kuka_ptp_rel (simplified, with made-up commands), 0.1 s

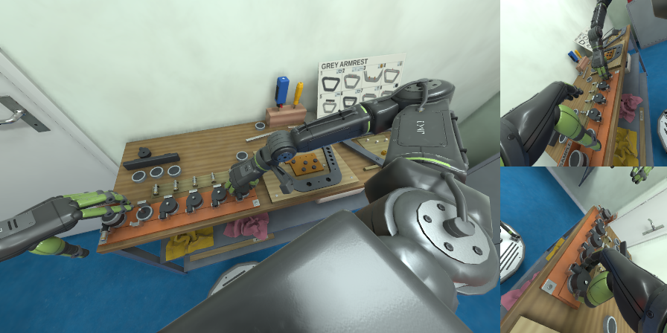R joints 95 66 -120 131 70 -33 -9, 349 -162 52, 16 -4 -99, 24 97 -1, 43, tips 15 19 124, 23 77 125, 6 77 125, -10 43 56, -22 42 51. L joints 54 84 -52 134 114 -44 -31, 335 170 196, 10 -29 -95, -33 89 -31, 96, tips 15 12 123, 21 -106 124, 4 -106 125, -13 -107 122, -28 -104 102. Torso joints 411. Base. Head -30 52. Camera 86 -37 553, 53 -31 -79, -50 -87 0

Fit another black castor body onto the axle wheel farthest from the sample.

R: PTP_REL {A1 -0.12, A2 -0.05, A3 -0.05, A4 -0.14, A5 -0.09, A6 0.13, A7 -0.04}
R: GRIP(28.0)
